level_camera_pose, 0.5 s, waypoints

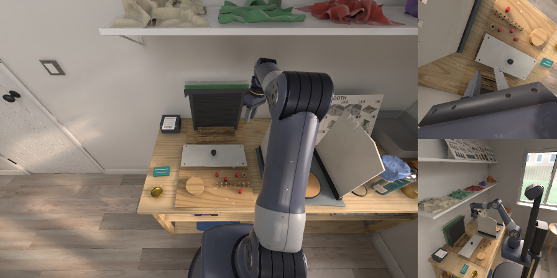R 190 500 570, -10 99 -12, -74 -15 -66, 32. Base. Head 0 49. Camera 786, 0 75 66, 100 0 0
R547625393490599488426485434032 B500500500 E500500

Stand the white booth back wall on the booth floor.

R523659411496600494474493404032
